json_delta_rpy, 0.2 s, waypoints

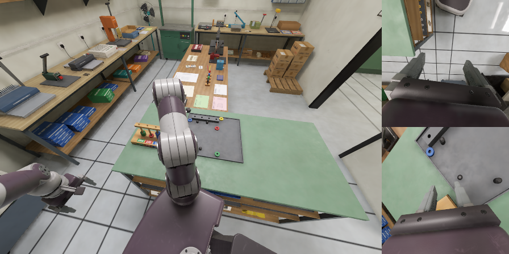R 266 -558 143, 2 -47 -88, -96 25 -15, 44. L 435 13 212, 0 0 -100, -11 99 0, 94. Base. Head -65 50. Camera -25 -72 802, 27 -58 -77, -90 -43 0

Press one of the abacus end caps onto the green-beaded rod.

{"right": {"position": {"x": -24.9, "y": -13.1, "z": -35.9}, "rotation": {"roll": -4.2, "pitch": 5.6, "yaw": 6.8}}}
